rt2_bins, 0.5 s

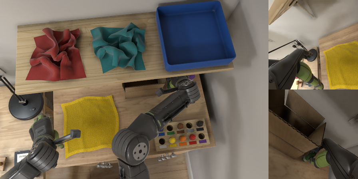R 452 -605 65, 0 0 -100, 92 -39 0, 9, tips 15 34 125, 24 59 125, 6 58 126, -10 40 59, -21 40 53. L 482 -94 177, 0 0 -100, -100 0 0, 96, tips 15 12 123, 21 -106 124, 4 -106 125, -13 -107 122, -28 -104 102. Base. Camera 230 -273 1044, 27 -17 -95, -50 -87 1

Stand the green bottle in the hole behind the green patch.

0 98 140 138 128 128 129 255 128 128 128 128 128 128 128 128 128 128 128 127 128 129 126 128 128 128 128 128 128 0 128 128 128 128 128 128 128 128 128 128 128 128 128 128 128 128 128 128
